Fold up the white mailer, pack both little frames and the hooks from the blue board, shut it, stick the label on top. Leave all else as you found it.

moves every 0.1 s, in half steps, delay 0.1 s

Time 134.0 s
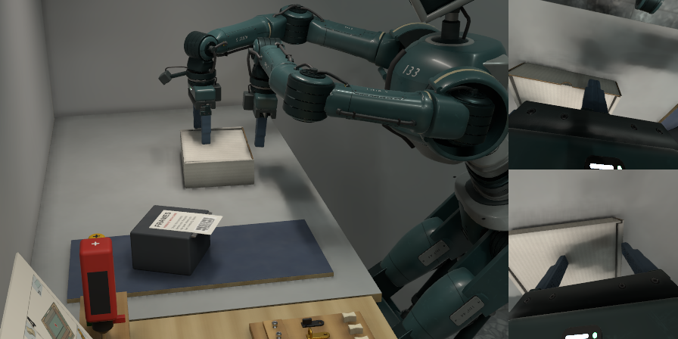C522 R466661704498600504477496597099e523604752 L500658679489599499512500401000e523607606

hold
hold
hold
hold
L498502499
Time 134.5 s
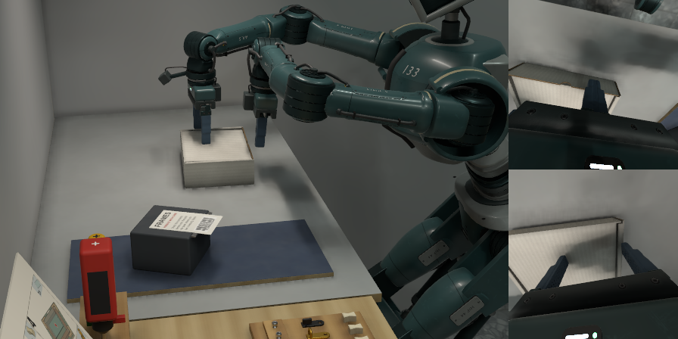C522 R466661704498600502477497597099e523604752 L500658678490599499512500401000e523607606

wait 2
R501496502509500498460 L509460482492520508530
R501474504509498498460 L518420461481538518500
R498460508506490502460e504474493 L513424435478544521500
R495462513501480502460 L500456413478546521500
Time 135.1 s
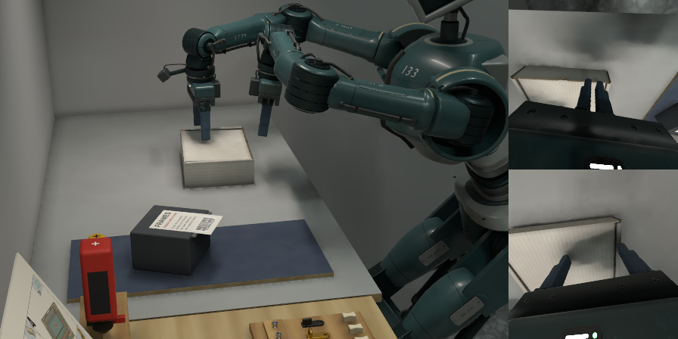C522 R466657705499600505475495597083e523603751 L502647673480598493494492401013e525601604

R490474516498470499460 L488482396478546519500
R492480516498464499460 L482492388478546519500e536492402
R491484518498462499468 L479496383478546519500e546498394
R491486518498462499500 L481498383478544519500e555510394
